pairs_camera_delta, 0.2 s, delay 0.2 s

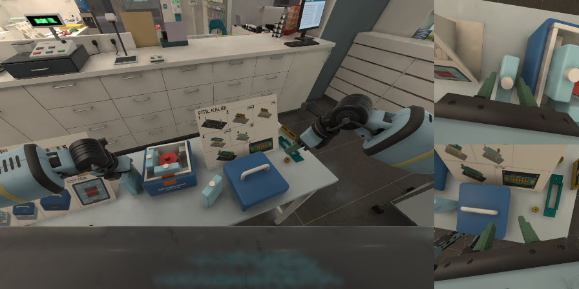R 282 9 540, -24 43 87, 76 -48 45, 50. L -368 117 588, -7 42 90, 98 -16 15, 44. Base. Head 0 47. Camera 621, 0 -68 -73

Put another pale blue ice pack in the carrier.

R: position x=+0 y=+0 z=+0 | L: position x=+0 y=+0 z=+0 rotation rx=+0.1 ry=+0.0 rz=+0.0 grip=-25 | base forward=+0 left=+0 turn_left=+0.0
